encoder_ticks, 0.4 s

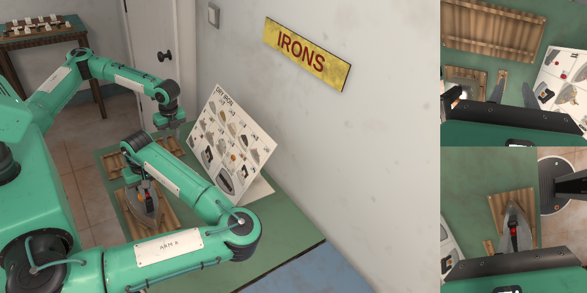R joints 88 15 -83 124 -88 96 21, 366 24 135, 1 0 -100, -100 3 -1, 13. L joints 100 49 -97 110 96 -89 -31, 548 232 139, 0 1 -100, 100 -2 0, 39. Torso joints 580. Base. Camera 201 -642 936, 41 62 -67, 85 -52 4
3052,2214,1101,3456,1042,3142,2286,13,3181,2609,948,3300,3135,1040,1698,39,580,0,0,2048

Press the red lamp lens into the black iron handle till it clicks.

3044,2214,1091,3456,1029,3137,2285,7,3181,2609,948,3299,3135,1040,1697,39,579,0,0,2048
